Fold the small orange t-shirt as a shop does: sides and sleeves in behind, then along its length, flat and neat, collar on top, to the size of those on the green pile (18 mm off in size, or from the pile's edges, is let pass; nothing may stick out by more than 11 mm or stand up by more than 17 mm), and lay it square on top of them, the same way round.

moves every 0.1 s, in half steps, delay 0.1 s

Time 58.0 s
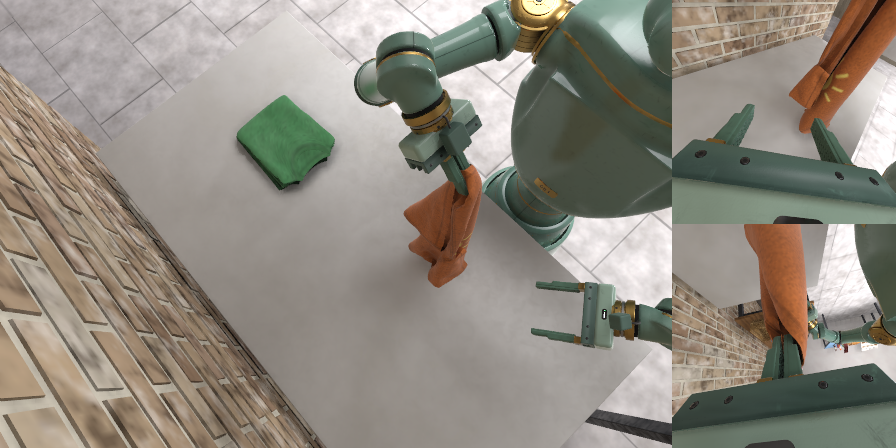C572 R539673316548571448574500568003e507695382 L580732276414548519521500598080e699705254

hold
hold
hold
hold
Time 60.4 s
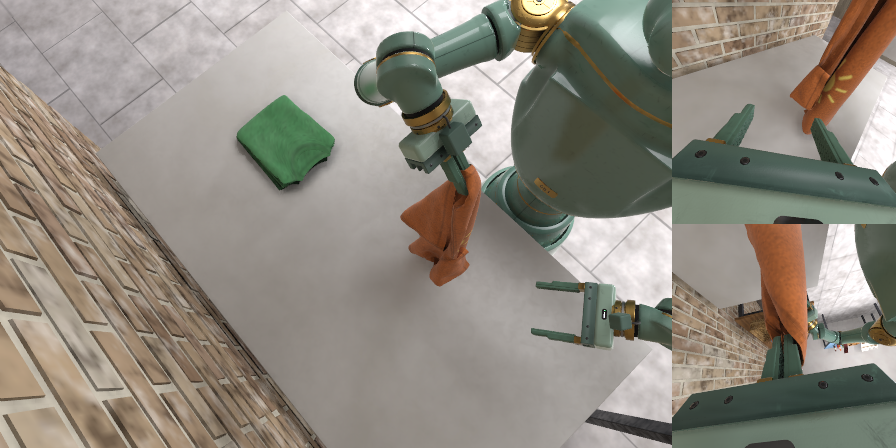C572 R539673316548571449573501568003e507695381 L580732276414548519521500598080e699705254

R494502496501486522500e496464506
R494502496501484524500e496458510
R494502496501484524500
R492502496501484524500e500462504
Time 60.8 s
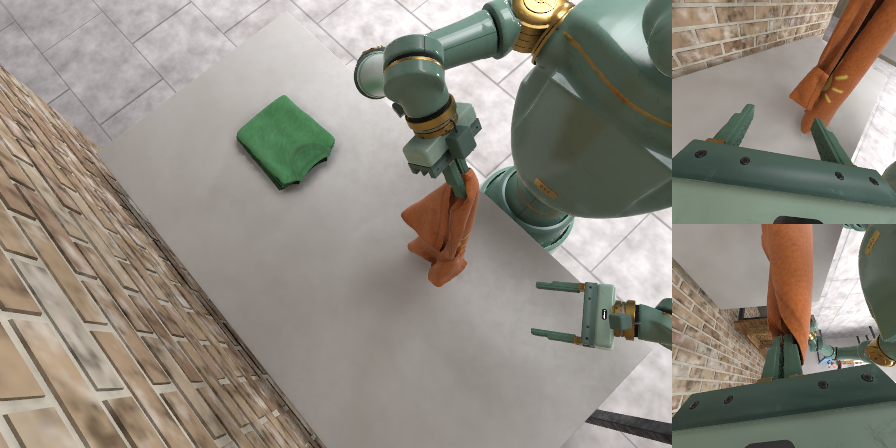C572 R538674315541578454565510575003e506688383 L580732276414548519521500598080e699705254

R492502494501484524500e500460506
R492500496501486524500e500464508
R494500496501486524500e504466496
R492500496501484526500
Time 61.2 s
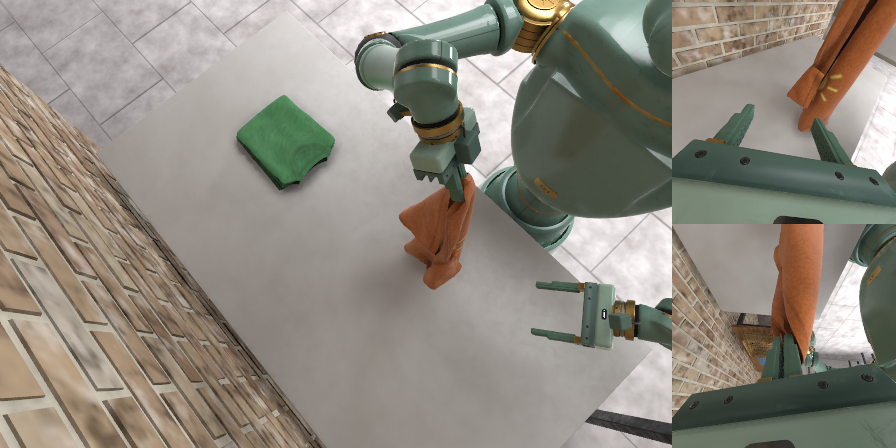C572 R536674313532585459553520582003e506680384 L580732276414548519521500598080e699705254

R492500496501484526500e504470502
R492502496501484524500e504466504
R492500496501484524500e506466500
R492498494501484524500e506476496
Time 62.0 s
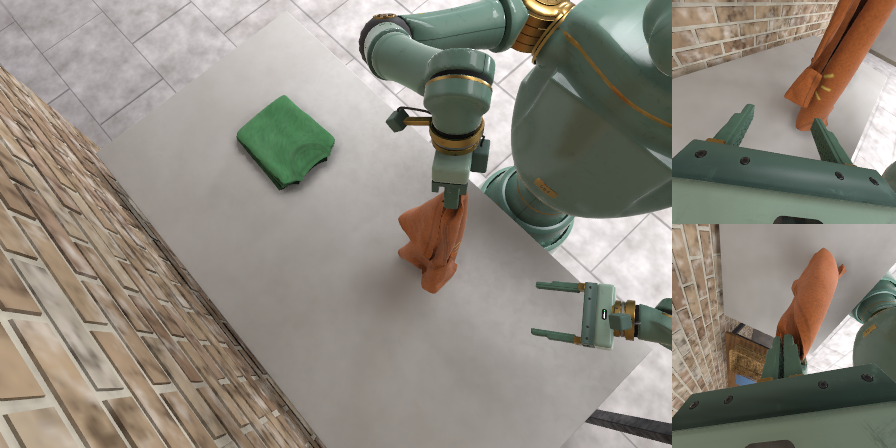C572 R532675311509593465523532592003e509668383 L580732276414547519521500598080e699705254

R492498496501484524500e506484496
R490498494501484524500e506490492
R492498494501484524500e506488494
R492500494501484524500e506484498
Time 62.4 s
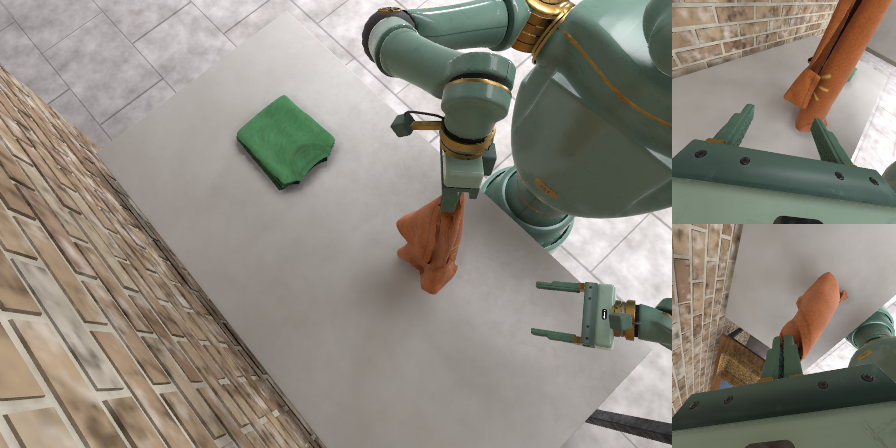C572 R531675309496594467506534594003e510665382 L580732276414547519521500598080e699705254

R492496494501484524500
R492498494501484524500
R492498492501484526500e504494494
R492498492501484526500e504490498
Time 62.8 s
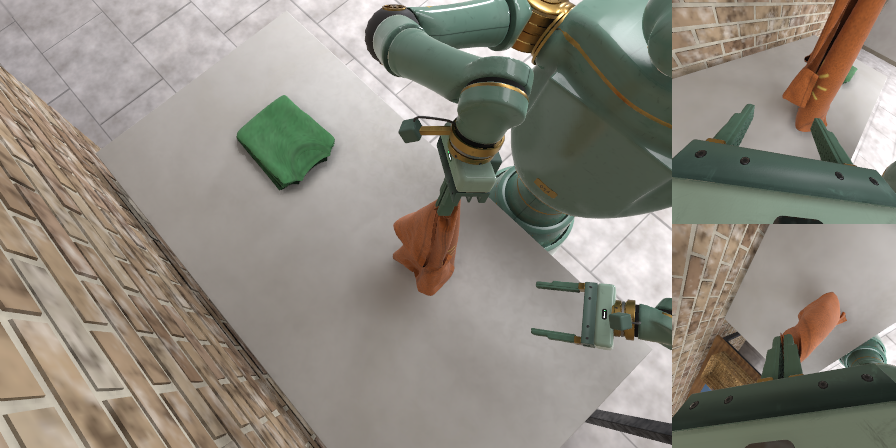C572 R529675308484593466489532594003e511663381 L580732276414548519521500598080e699705254

R492496494501484524500e504492498
R492498494501484524500
R492498492501484524500
R492496492501484524500
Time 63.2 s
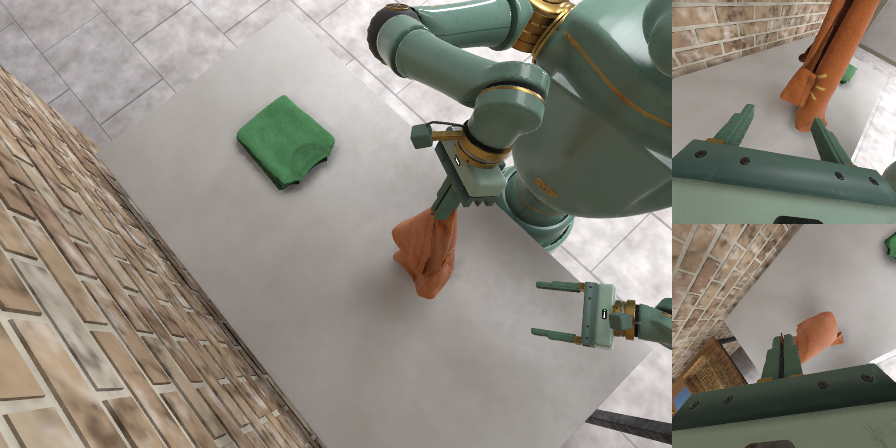C572 R527675306471589464473528592003e512662380 L580732276414548519521500598080e699706254

R494496494501484524500e502496498
R494496494501484526500
R492496494501484526500
R492498492501484524500
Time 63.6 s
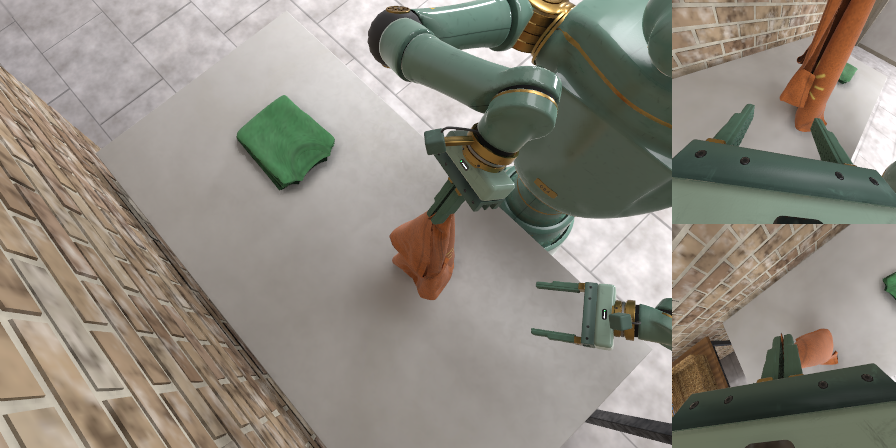C572 R525674304460583461458521588003e512662379 L580732276414548519521500598080e699705254

R492496492501484524500
R494496492501484524500e498508498
R494496492501484524500e500498502
R494496492501486522500
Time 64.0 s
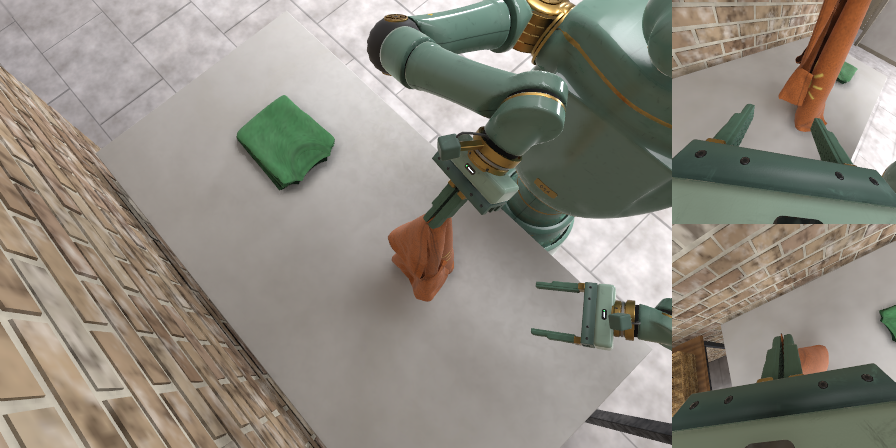C572 R524674302451576457445511582003e512664378 L580732276414548519521500598080e699705254

R494496494501488520500
R496498496499490516500
R498498496499492512500
hold
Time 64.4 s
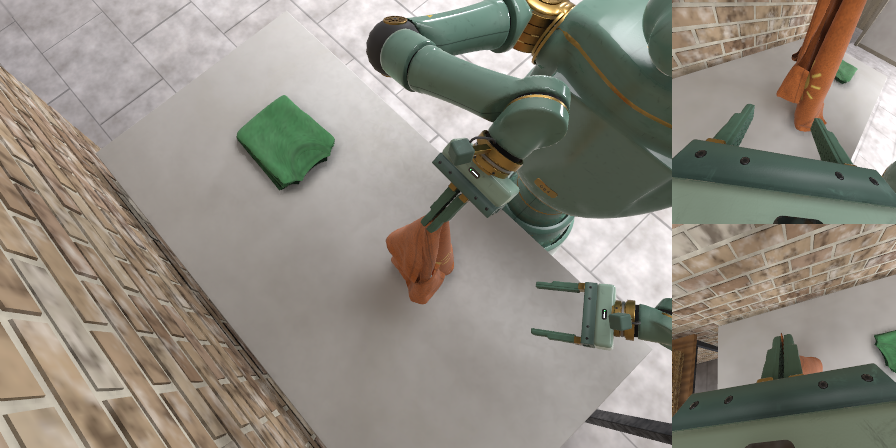C572 R523673301445568452436502577003e512666378 L580732276414548519521500598080e699705254

hold
hold
hold
hold
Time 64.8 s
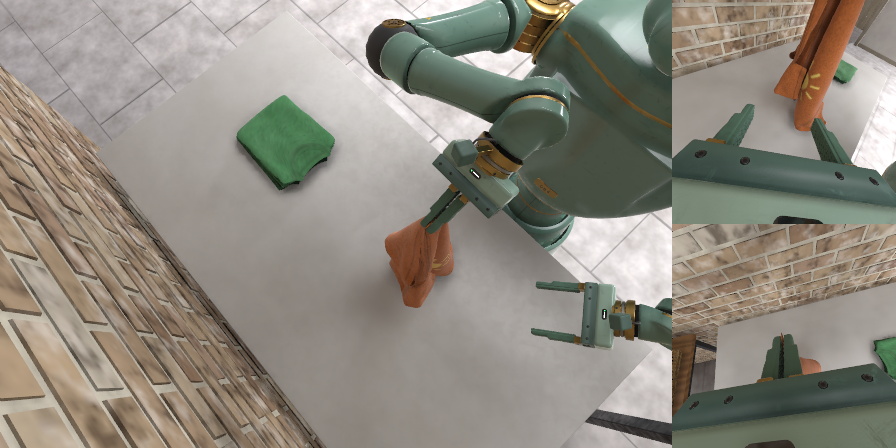C572 R522673300444567451435501576003e511667377 L580732276414548519521500598080e699705254

hold
hold
hold
hold
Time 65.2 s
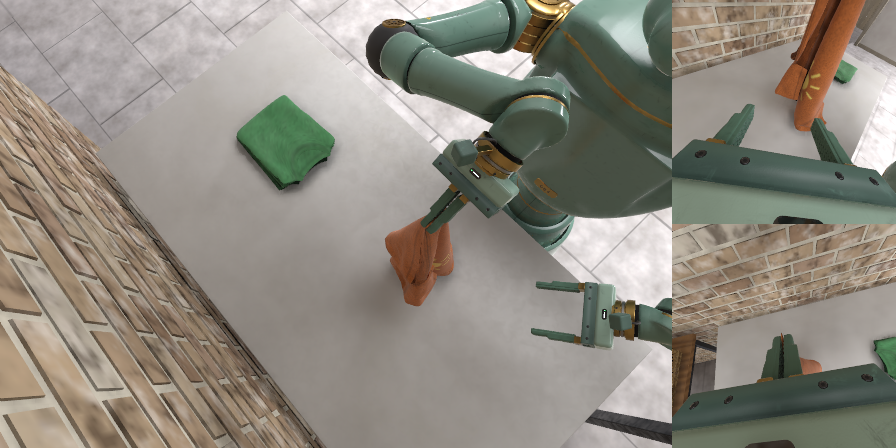C572 R522673300444567451435501576003e511667377 L580732276414548519521500598080e699705254

hold
hold
hold
hold
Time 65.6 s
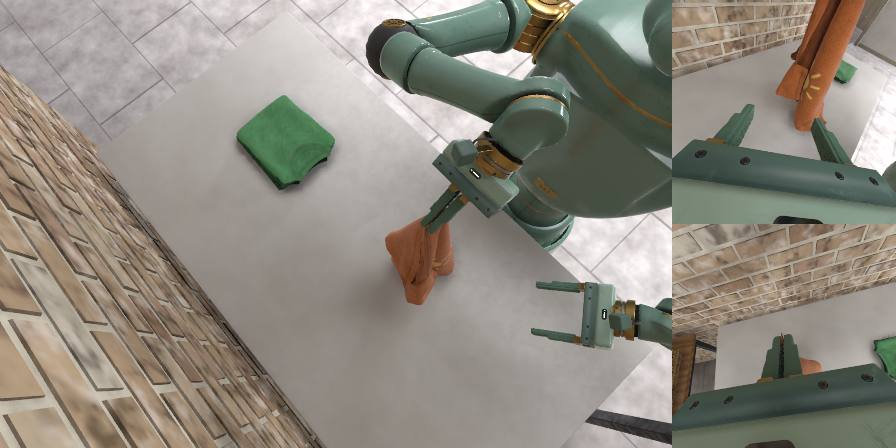C572 R522673300444567451435501576003e511667377 L580732276414548519521500598080e699705254

hold
hold
hold
hold
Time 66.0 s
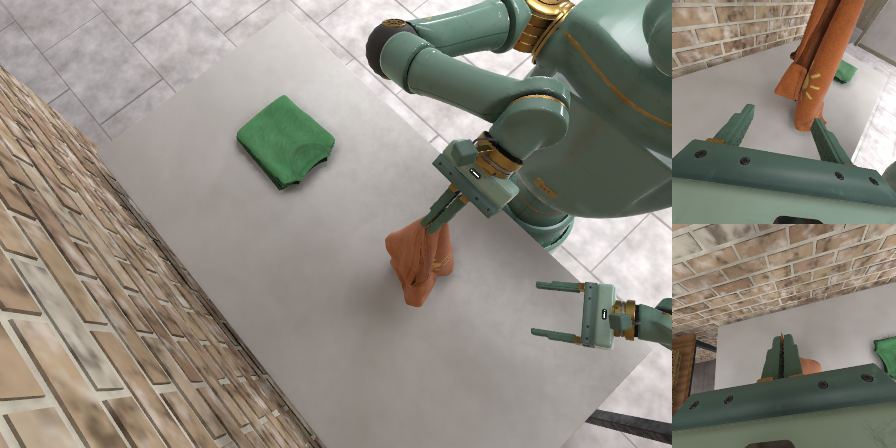C572 R522673300444567451435501576003e511667377 L580732276414548519521500598080e699705254

hold
R502496502500492500500 L500502502
R502494504498486500500 L502506504500502502500
R502492506496478500500 L502508506
R504490506496474502500 L502510508
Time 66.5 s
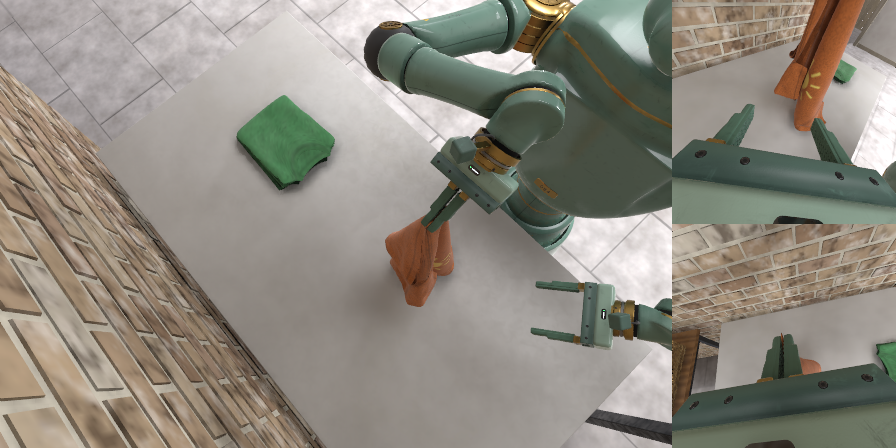C572 R523673301447567447430501571003e511669378 L580733277414547519522500598080e699706254

R506488506496472502500 L500512510500502500500
R506488508496470500500 L500512510500504500497
R506488508494470500500e492548506 L500510508
R504490508494470502500 L502510508500502502500
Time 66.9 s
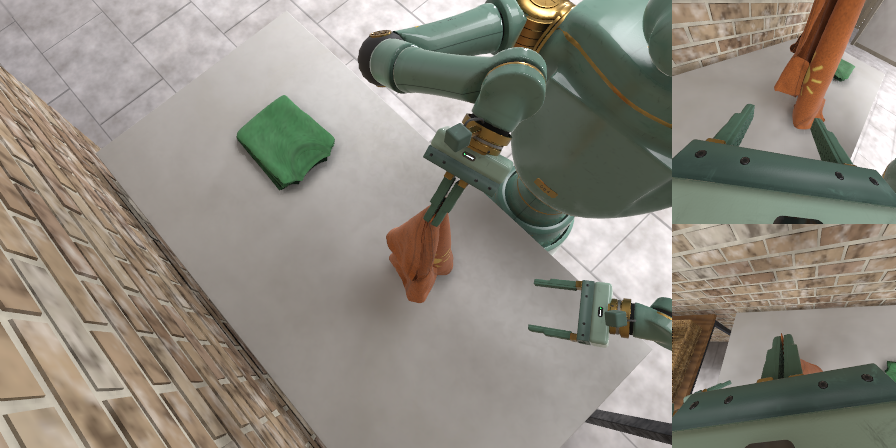C572 R524670302459565435417503555003e508677381 L580735278414547521523500597077e699707254

R506490508496470502500 L502510508500502502500
R506488508496472500500 L502512508500502500500
R506488508496472500500 L500512508500502500500
R506488508496472500500 L500512508500502500500
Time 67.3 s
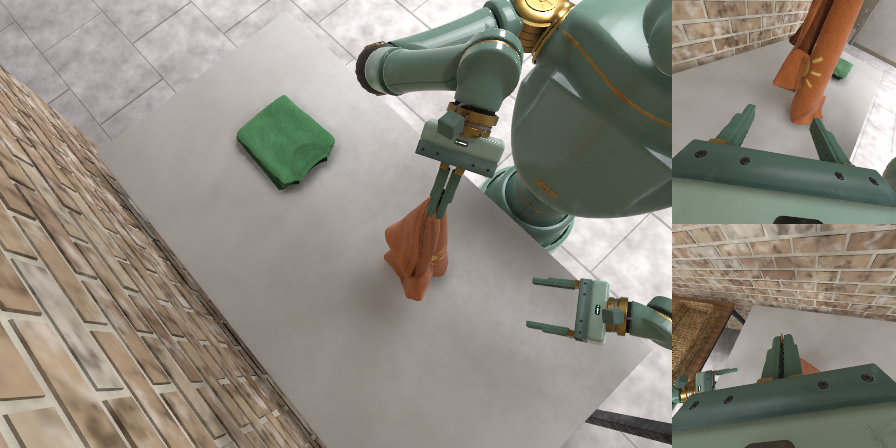C572 R524668304474562426407504537003e507685382 L581738280414546522525500597077e699708254

R508488508496470500500 L502510508500502500500
R508488508494470502500 L502510510500504500497
R508490510494470502500e504532496 L502512510
R506490510496472500500e504528494 L502512508500502502500
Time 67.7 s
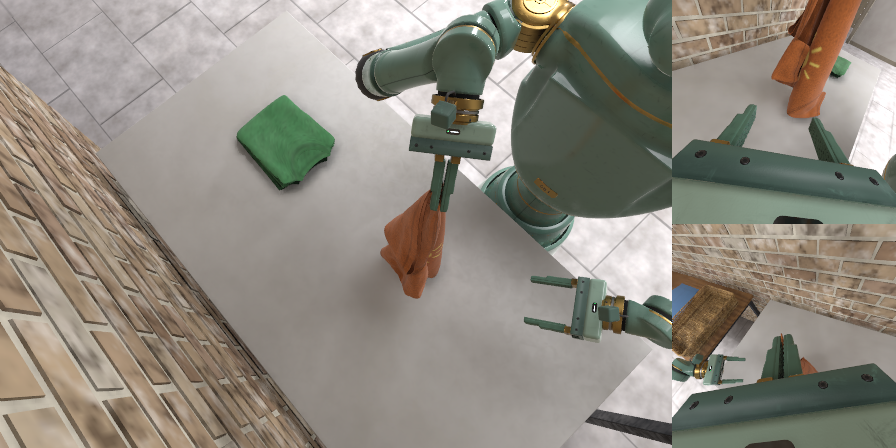C572 R526666306490559420401504516003e506691383 L581740282415546524527500596074e698709255

R506488510496472500500 L502510508500502502500
R508488510496470500500 L502510508
R508488510496470502500 L500512508500502500500
R507490512496472502500 L500512510500504500500
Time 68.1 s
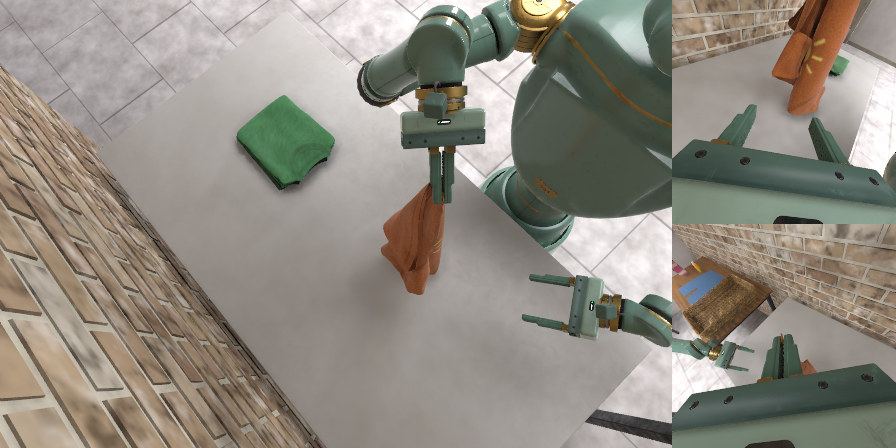C572 R527664308507557418400504494003e507696382 L581742283414545525528500596074e698711255

R505490512496472500500 L502510510
R505488512496470500500 L502510508500502502497
R507488512494470500500 L502512508502502502497
R507488512494470500500 L502512508
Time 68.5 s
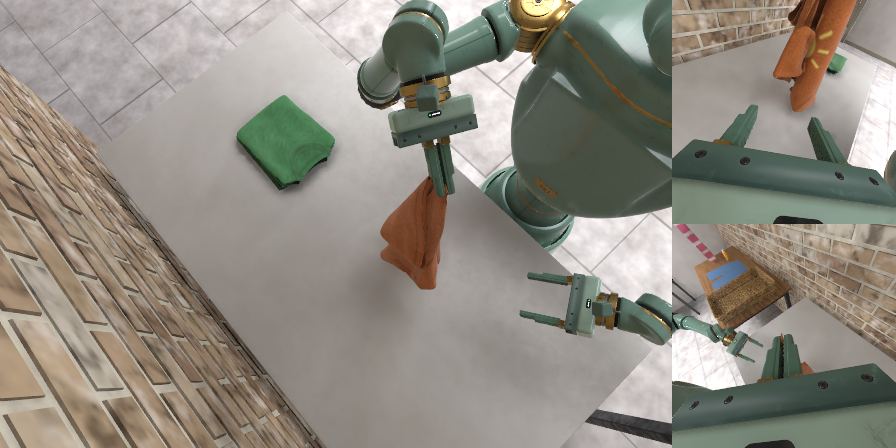C572 R528662310524554419404503473003e508698382 L581745285415545527530500595071e698712255

R507488512496472500500 L502512508500502500500
R505488514496472502500 L500510508
R505490514496474502500 L500510508500502500500
R505490512496476500500 L502508508500504500500
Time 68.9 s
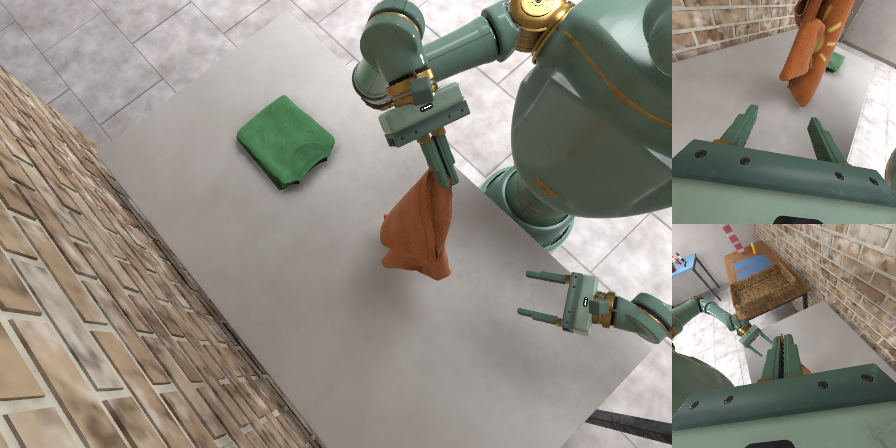C572 R529659313540551424411501454003e508698381 L581748287415544528531500595071e698714256

R506492508498480500500 L502506506
R504494506498486500500 L502504504
hold
R500498502500498500500
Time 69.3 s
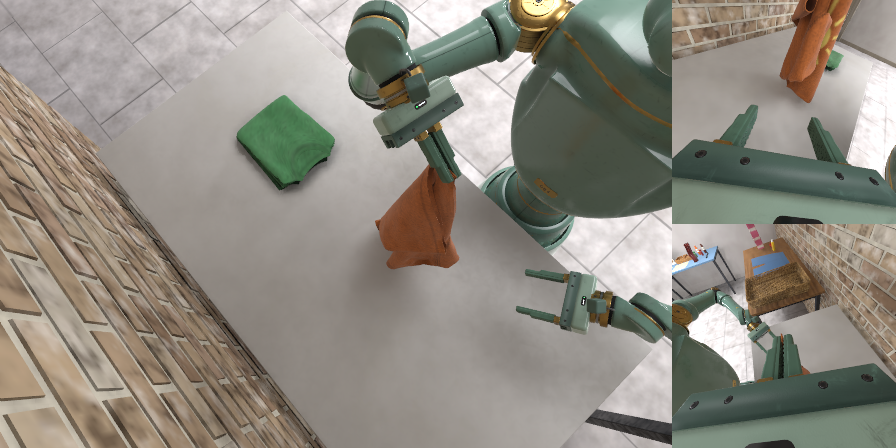C572 R530658314549550429418500443003e508697381 L581749288415544529533500594071e697714256

R500498502
hold
L500500500
hold
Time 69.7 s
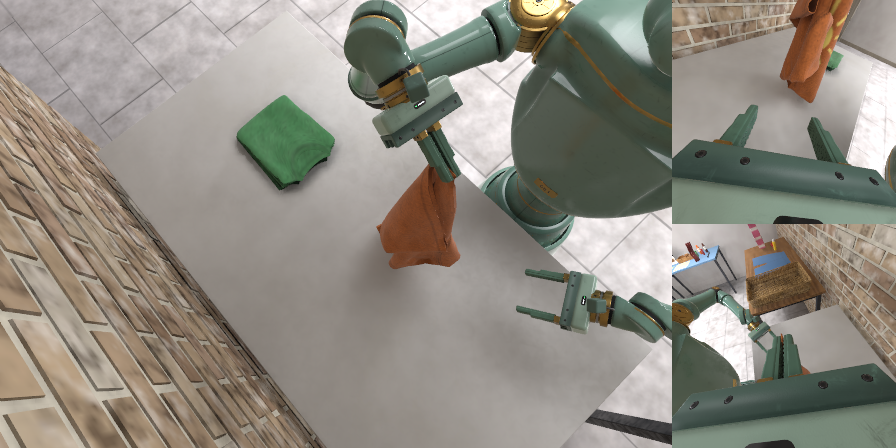C572 R530658314550550429418501443003e508697381 L581749288415544529533500594071e697714256

hold
hold
hold
hold
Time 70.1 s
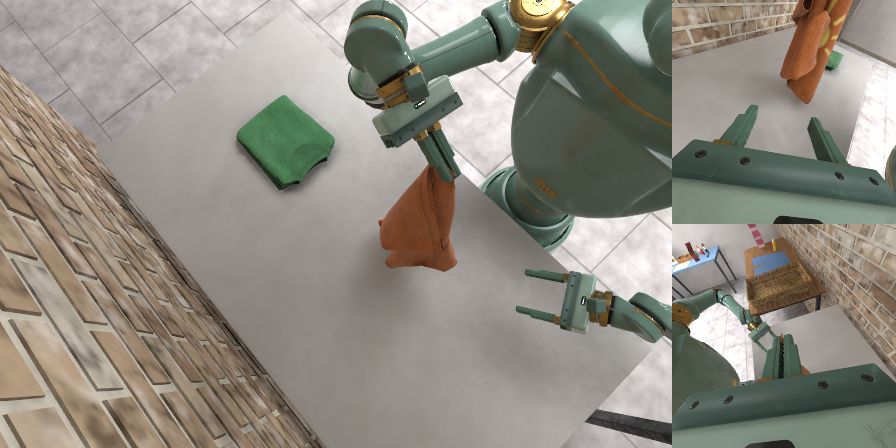C572 R530658314550550429418501443003e508697381 L581749288415544529533500594071e697715256

hold
hold
hold
hold
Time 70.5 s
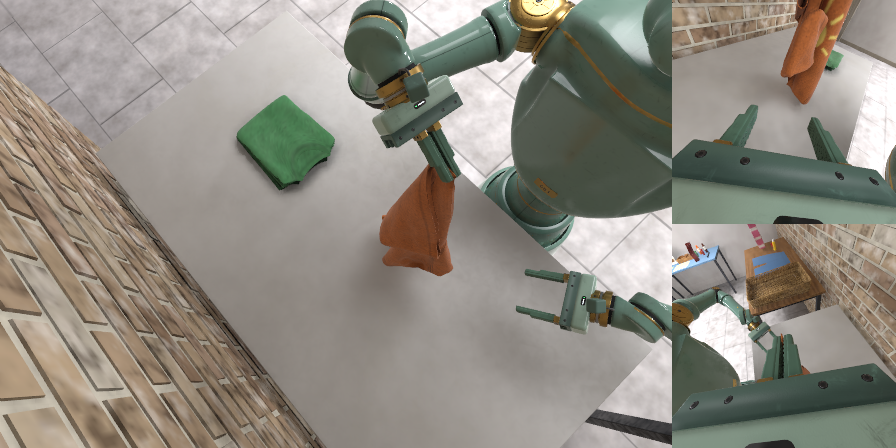C572 R530658314550550429418501443003e508697381 L581749288415544529533500594071e697715256

hold
hold
hold
hold
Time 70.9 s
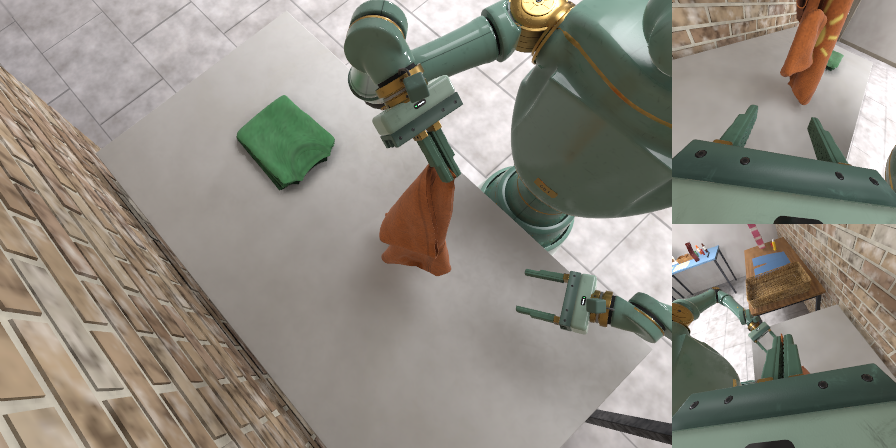C572 R530658314550550429418501443003e508697381 L581749288415544529533500594071e697715256

hold
hold
hold
hold
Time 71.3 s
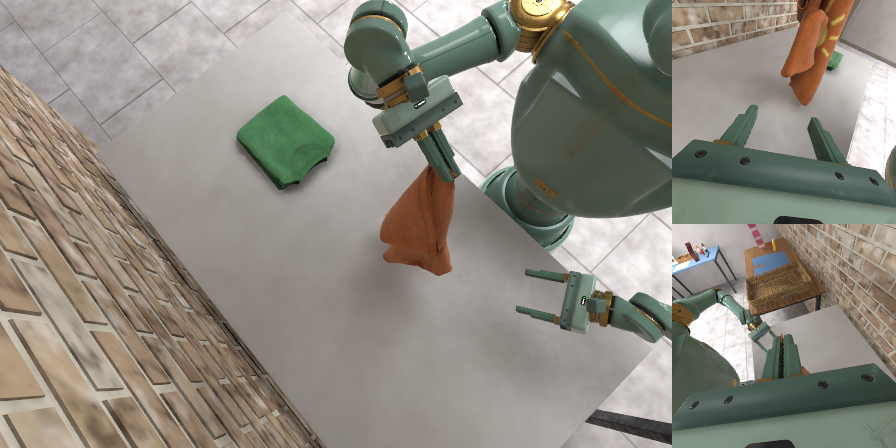C572 R530658314550550429418501443003e508697381 L581749288415544529533500594071e697715256

hold
hold
hold
hold
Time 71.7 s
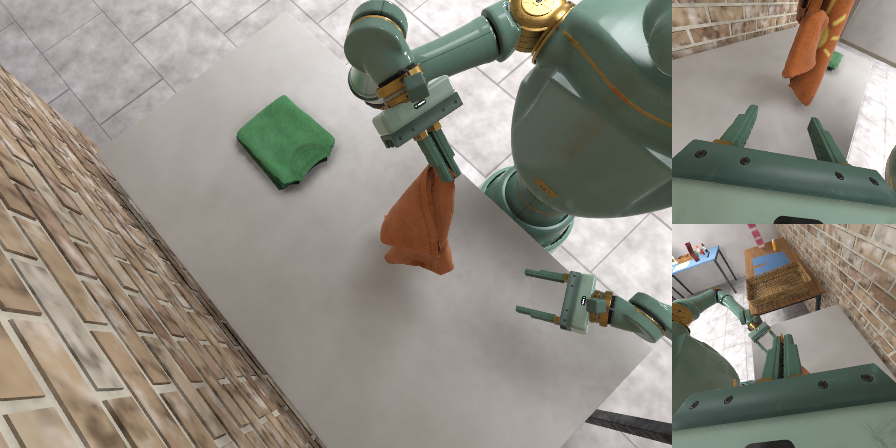C572 R530658314550550429418501443003e508697381 L581749288415544529533500594071e697715256

hold
hold
hold
hold
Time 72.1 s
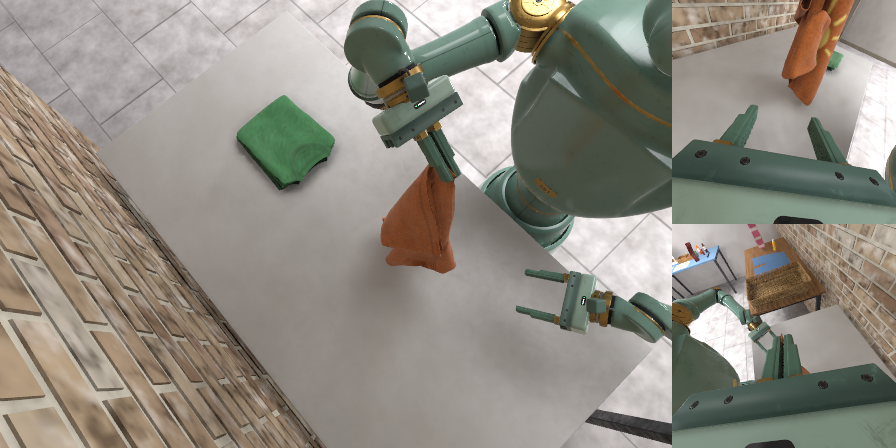C572 R530658314550550429418501443003e508697381 L581749288415544529533500594071e697715256

hold
hold
hold
hold
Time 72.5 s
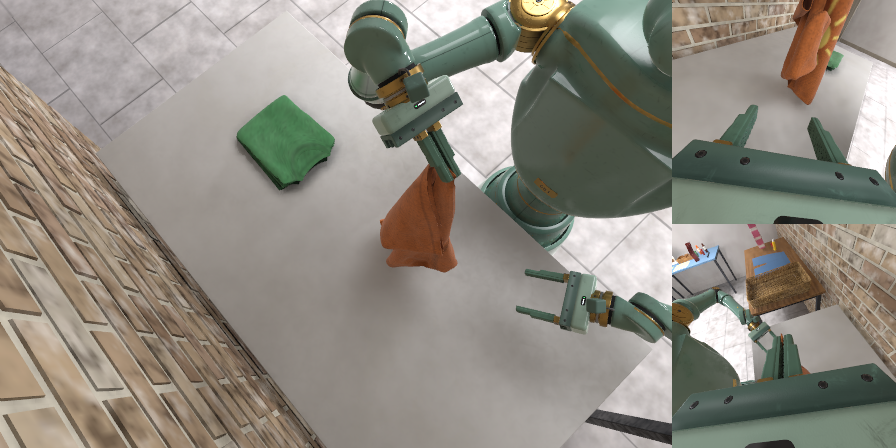C572 R530658314550550429418501443003e508697381 L581749288415544529533500594071e697715256

hold
hold
hold
hold
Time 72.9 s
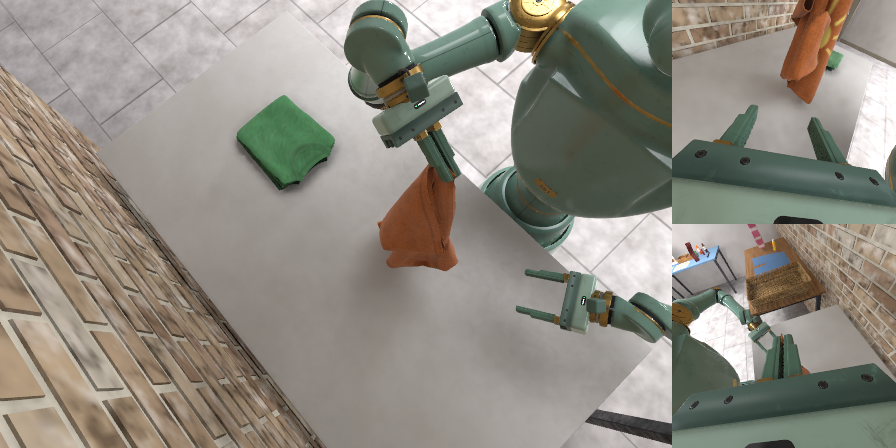C572 R530658314550550429418501443003e508697381 L581749288415544529533500594071e697715256

hold
hold
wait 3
L498498502
L490498508500502500500
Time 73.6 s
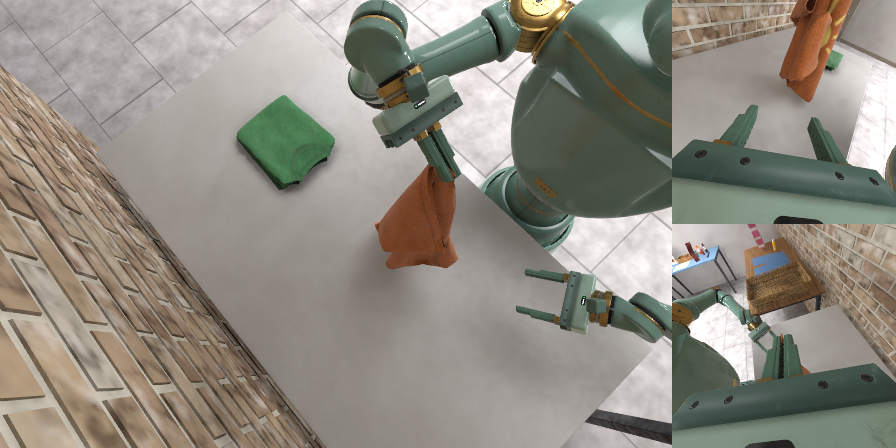C572 R530658314550550429418501443003e508697381 L581749288415544529533500594071e697715256

L477496517500504500500
L465496527500506498500
L457496532498506498500
L453496534498508498500
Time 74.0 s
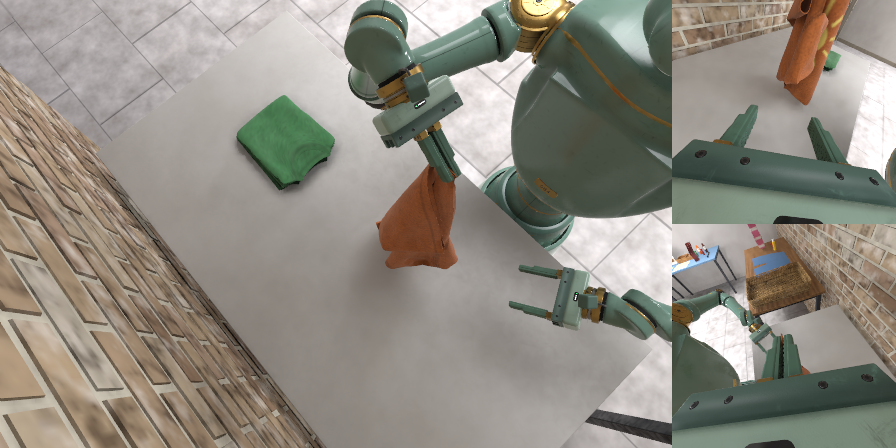C572 R530658314549550429418501443003e508697381 L576749291416545532535500594071e692719256

L451494534498508498500
L455494532498506498500
L461496530500506498500
L471496525500506498500
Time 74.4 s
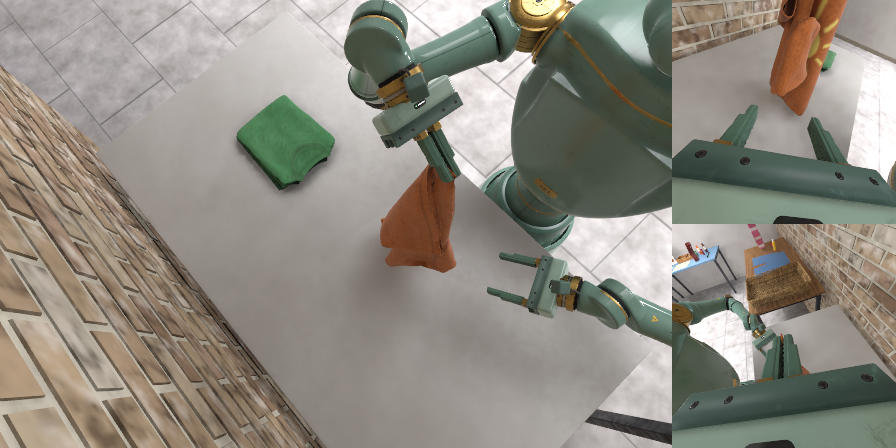C572 R530658314549550429418501443003e508697381 L566748298419546535540500592071e679727256

L479496517
L490498508
hold
L500498500
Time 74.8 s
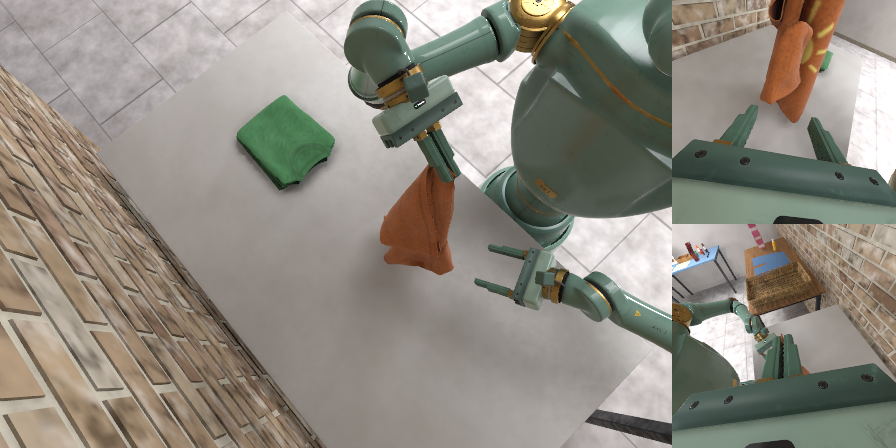C572 R530658314549550429418501443003e508697381 L561747301420547537542500591071e673730256

hold
hold
hold
hold
hold
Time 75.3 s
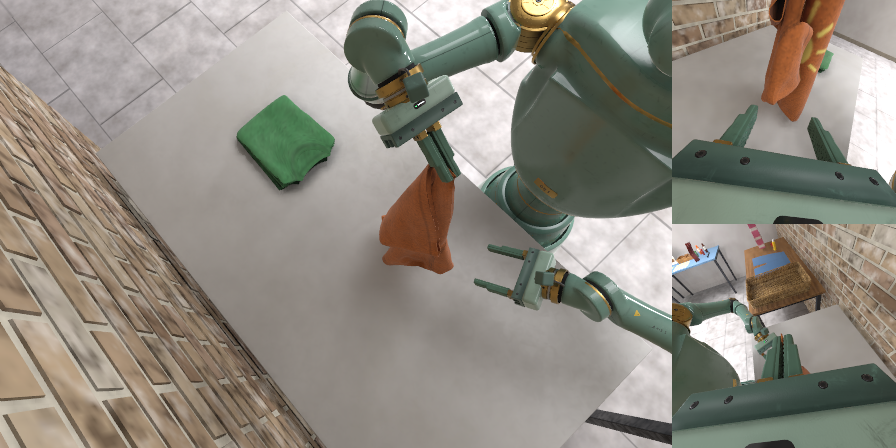C572 R530658314550550429418501443003e508697381 L561747301420547537542500591071e672730256

hold
hold
hold
hold
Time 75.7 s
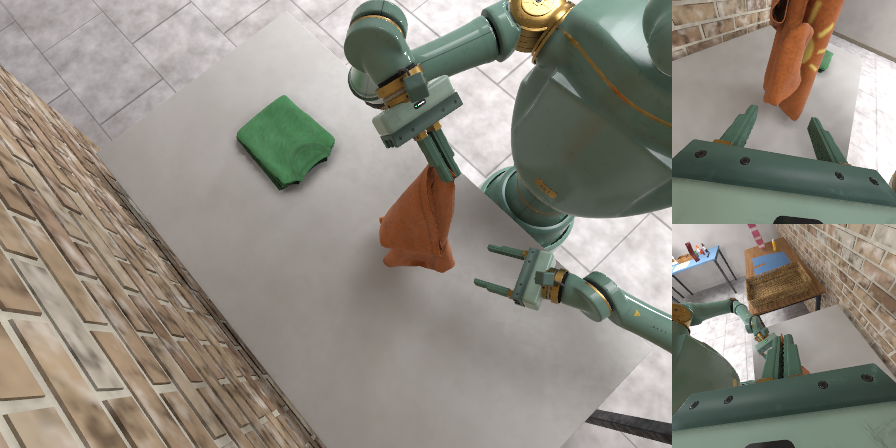C572 R530658314550550429418501443003e508697381 L561747301420547537542500591071e673730256

hold
hold
hold
hold
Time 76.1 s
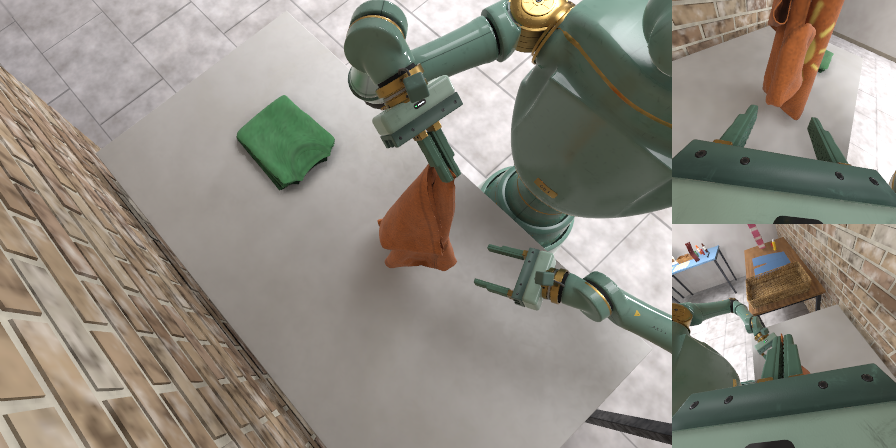C572 R530658314550550429418501443003e508697381 L561747301420547537542500591071e673730256

hold
hold
hold
hold
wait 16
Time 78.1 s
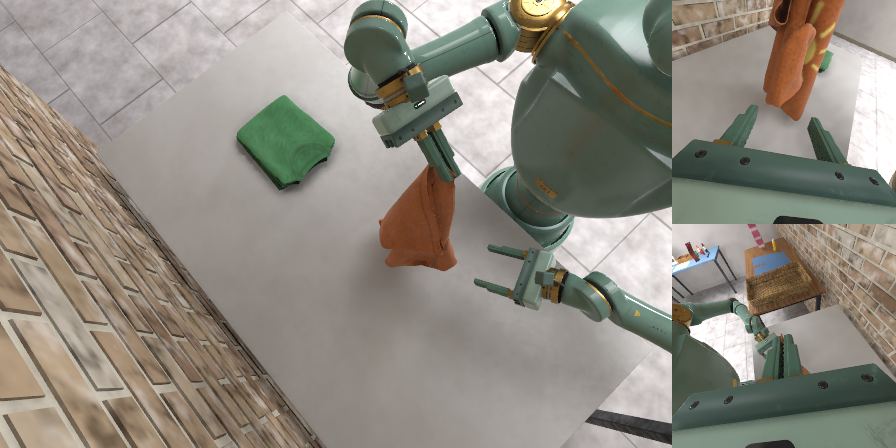C572 R530658314550550429418501443003e508697381 L561747301420547537542500591071e673730256

hold
hold
hold
hold
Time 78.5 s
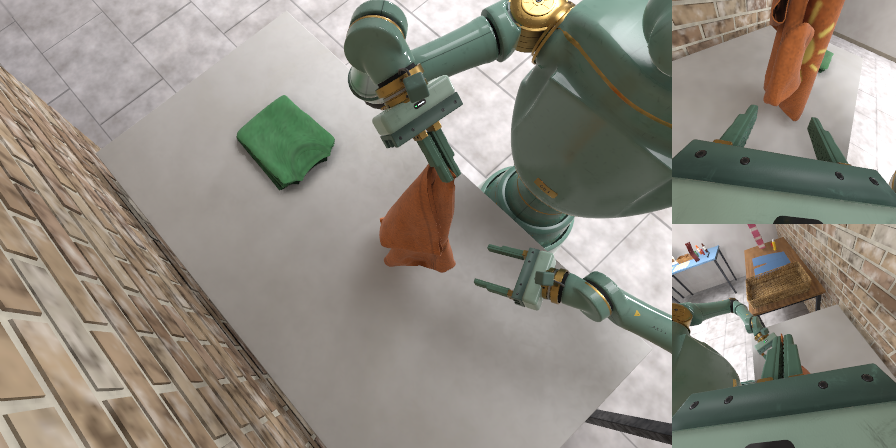C572 R530658314550550429418501443003e508697381 L561747301420547537542500591071e673730256

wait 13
L490504504500500500506
L478508505500500500518
L466514507
L460516508500500500506e459526514
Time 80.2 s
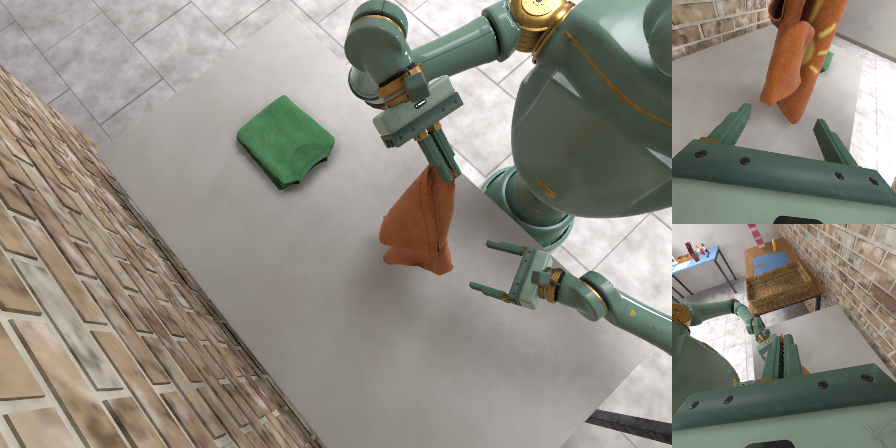C572 R530658314549550429418501443003e508697381 L559748302420547537542500591089e670731256

L455520512
L457520514
L461520516
L467518517
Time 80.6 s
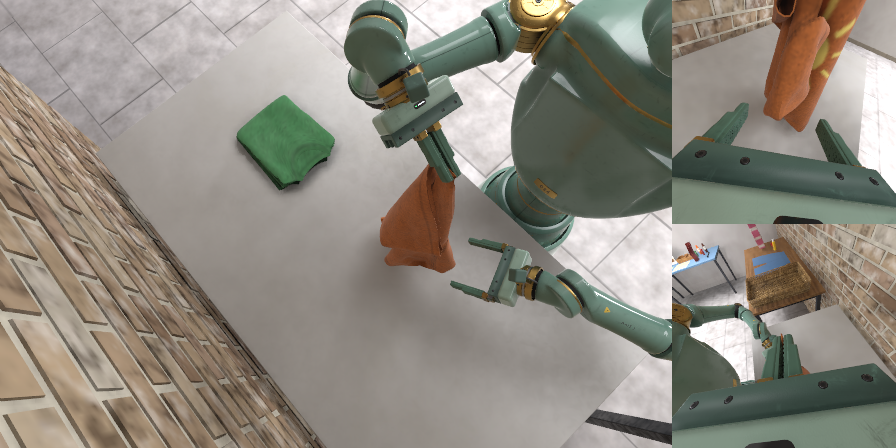C572 R530658314549550429418501443003e508697381 L550752304420547538542499591095e661736259

L475514513
L484510509
L492506506
hold
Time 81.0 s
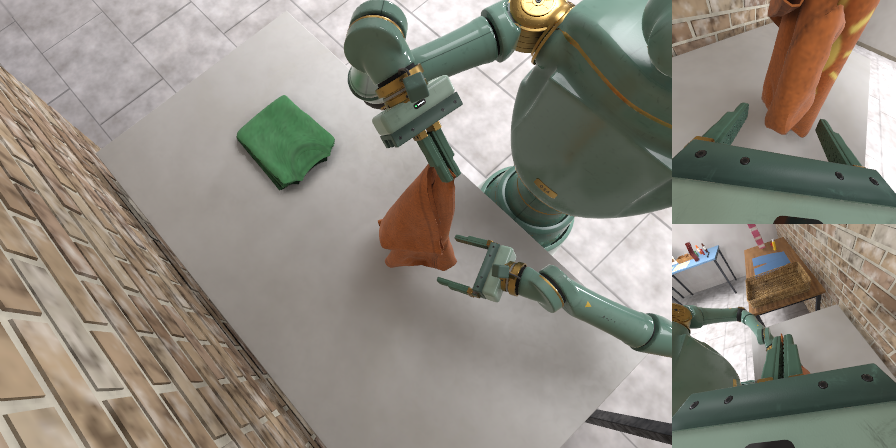C572 R530658314549550429418501443003e508697381 L544756306420547538542499591095e656739262

hold
hold
hold
L502498500500500500460
L502498500500500500460
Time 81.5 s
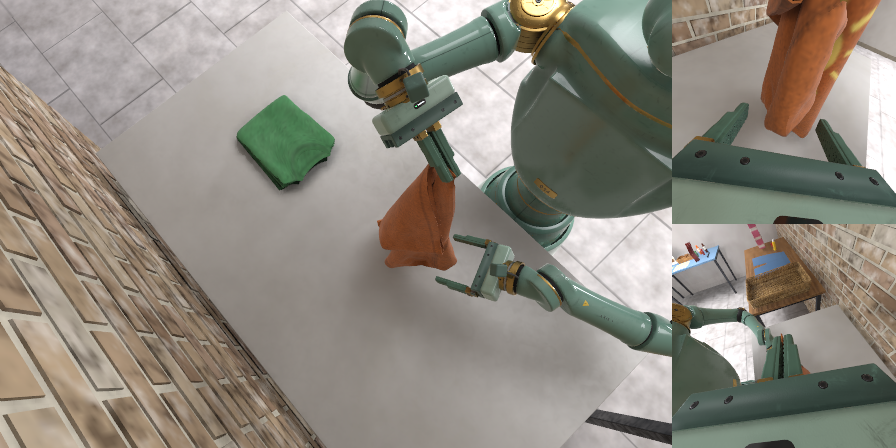C572 R530658314550550429418501443003e508697381 L544756307420547537542500591095e655740263

L500498500498500500465
hold
hold
hold
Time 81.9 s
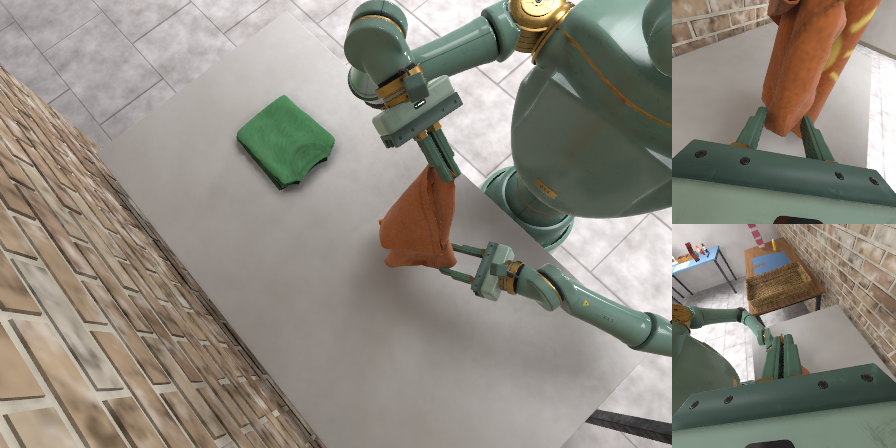C572 R530658314550550429418501443003e508697381 L544756307420548537542500591048e655739263

hold
hold
hold
hold
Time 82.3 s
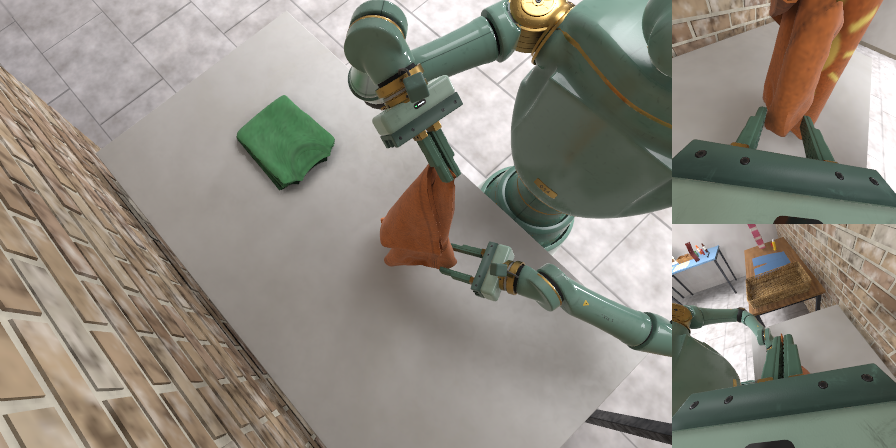C572 R530658314550550429418501443003e508697381 L544756307420548537542500591048e655739263

hold
hold
hold
hold
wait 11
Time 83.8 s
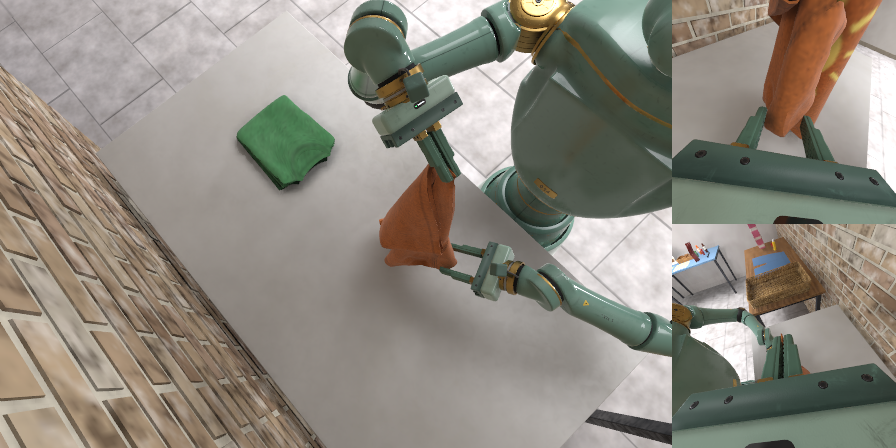C572 R530658314550550429418501443003e508697381 L544756307420548537542500591048e655739263

hold
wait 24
L502500502500500500490
L502500502500500500490
L500500500500500500490
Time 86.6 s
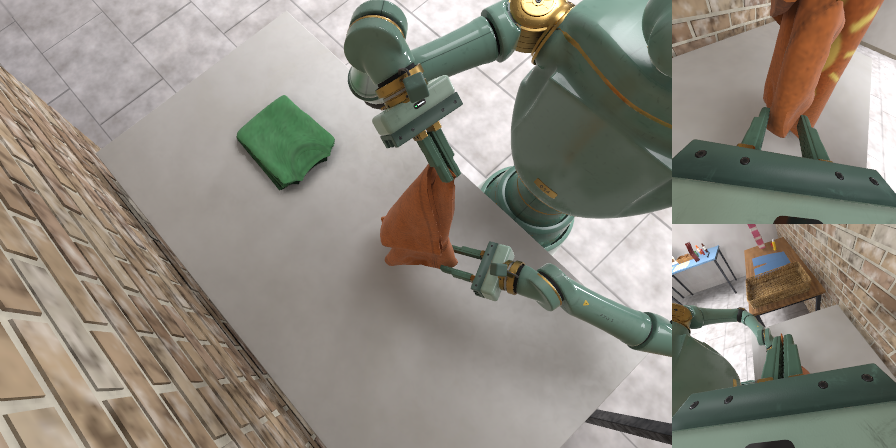C572 R530658314550550429418501443003e508697381 L544756307420548537542500591038e655740263

L500498500500500500490
L500498500500500500490
L502498502500500500490
L502500500500500500490
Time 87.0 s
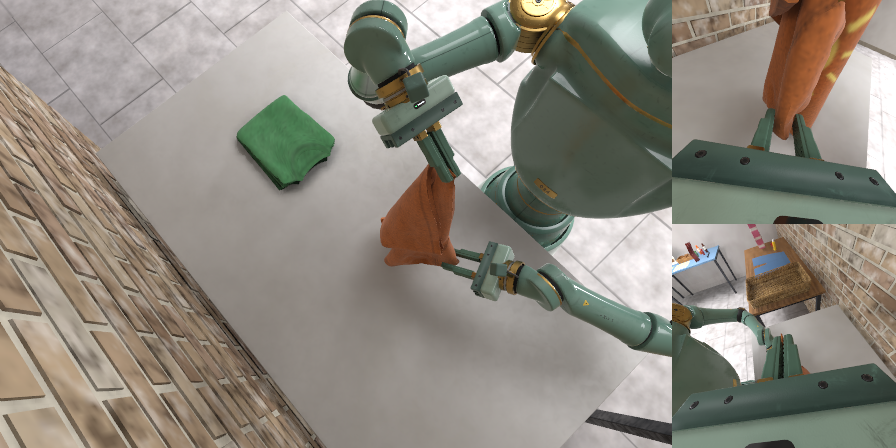C572 R530658314550550429418501443003e508697381 L544756307420548537542500591018e655739263

L502500500500500500491
L500500500500500500492
hold
L500498502500500500495
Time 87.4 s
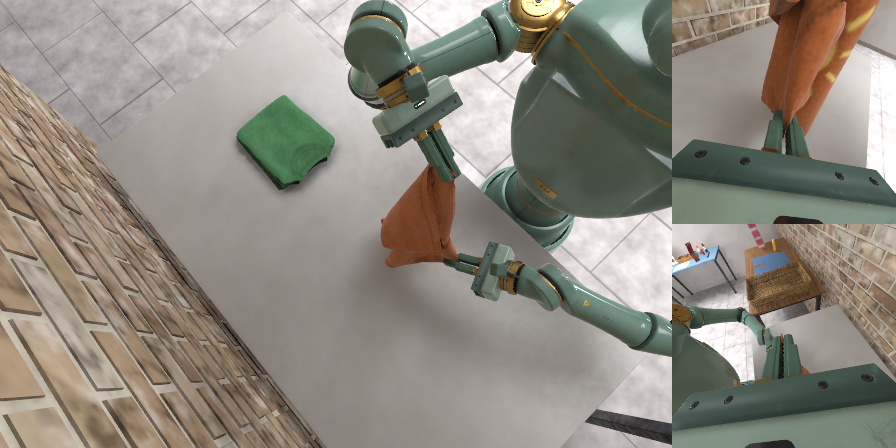C572 R530658314550550429418501443003e508697381 L544756307420548537542500591006e655739263

hold
hold
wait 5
R496504506 L509494484496500498500
R490512510500500502500 L515488469492502494500
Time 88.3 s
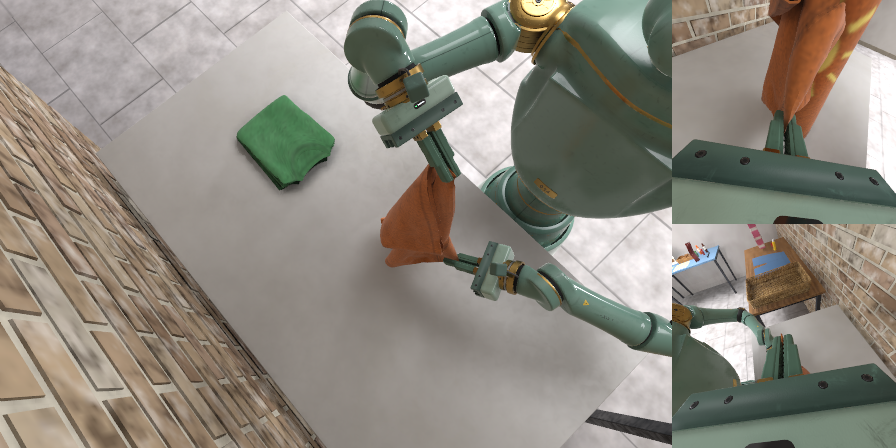C572 R530658314550550429418501443003e508697381 L544756307420548537542500591004e655739263

R481518513500500504500e500516508 L522480453488502490500
R475520515500498506500 L526476443485502485500
R473522515 L529472439483502483500
R475524515498500504500 L529468441483502483500
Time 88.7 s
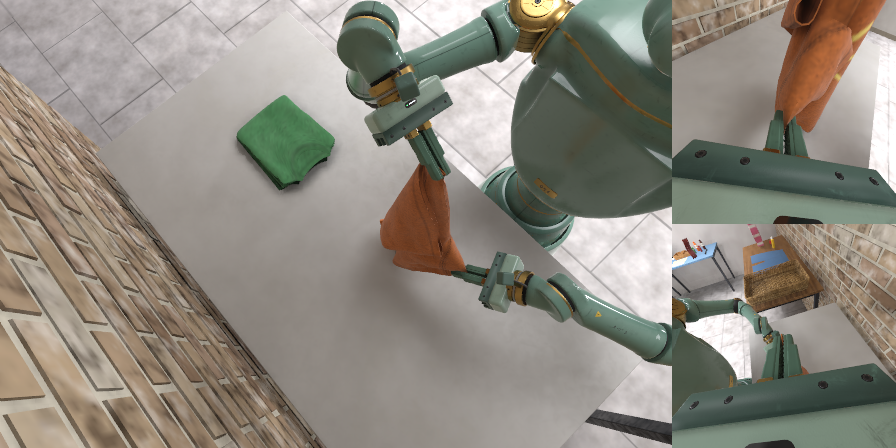C572 R526662317549551429418499443003e507700383 L548752298424556534543504590004e658732256

R475524515498500506500 L526466443483502485500
R475522515500500506500 L524464447483502485500
R475520515500500504500 L522462451483502483500
R475520515500500504500 L520460455483502483500
